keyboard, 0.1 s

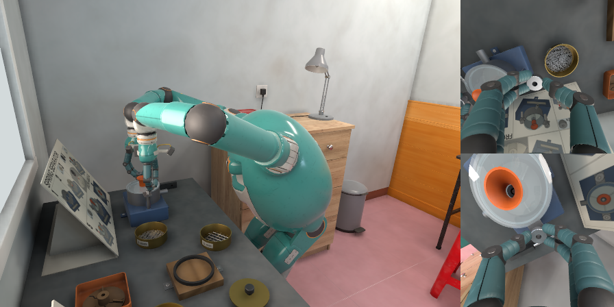R -341 436 1023, 0 100 0, -100 0 3, 16, tips 0 -17 145, 12 16 146, -12 17 146. L -251 409 853, 1 100 0, 8 0 -100, 15, tips 0 15 143, 12 -16 145, -12 -18 146. Base. Camera 1348, 1 33 95, 100 -2 0

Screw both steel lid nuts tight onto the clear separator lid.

R> s1 e12 x15 thumb 0 -1 0 index 0 2 0 L> a5 f1 w8 q1 x15
